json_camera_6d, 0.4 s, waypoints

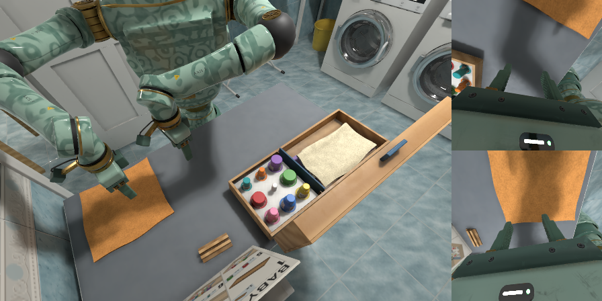R -274 97 566, 9 59 80, -65 -57 50, 60. L -133 -3 626, 10 59 80, -67 -56 49, 61. Base. Camera 1422, -8 -58 -81
{"right": {"position": [-0.274, 0.097, 0.566], "rotation": [-0.751, 0.570, -0.333, -0.654, -0.571, 0.496], "gripper": 0.060}, "left": {"position": [-0.133, -0.003, 0.626], "rotation": [-0.740, 0.582, -0.336, -0.665, -0.563, 0.490], "gripper": 0.061}, "base": [0.000, 0.000, 0.000]}

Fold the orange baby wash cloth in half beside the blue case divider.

{"right": {"position": [-0.272, 0.095, 0.565], "rotation": [-0.751, 0.570, -0.333, -0.654, -0.572, 0.495], "gripper": 0.060}, "left": {"position": [-0.132, -0.004, 0.626], "rotation": [-0.740, 0.581, -0.339, -0.666, -0.563, 0.490], "gripper": 0.061}, "base": [0.003, -0.049, -0.128]}
